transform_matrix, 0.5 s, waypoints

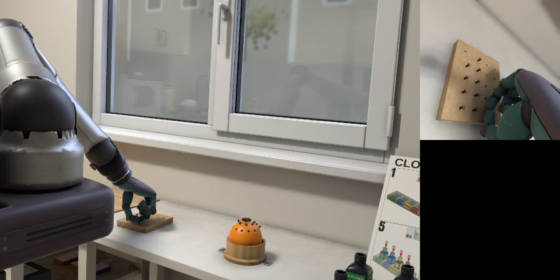R 543 221 21, -6 -16 -98, 95 -32 0, 0, tips 18 38 107, 19 53 108, 7 43 74, -10 41 66, -22 39 59. Base. Camera -366 -612 410, 82 56 -12, 56 -82 5
matrix: 0.312 0.948 -0.056 0.543 0.934 -0.317 -0.164 0.221 -0.173 -0.001 -0.985 0.021; gripper: 0.000; thumb: 0.018 0.038 0.107; index: 0.019 0.053 0.108; middle: 0.007 0.043 0.074; ring: -0.010 0.041 0.066; little: -0.022 0.039 0.059
base: 0.000 0.000 0.000

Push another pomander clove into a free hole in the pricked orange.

matrix: 0.312 0.948 -0.056 0.543 0.934 -0.317 -0.164 0.221 -0.174 -0.001 -0.985 0.021; thumb: 0.018 0.040 0.104; index: 0.019 0.049 0.106; middle: 0.007 0.043 0.070; ring: -0.010 0.041 0.061; little: -0.021 0.039 0.056
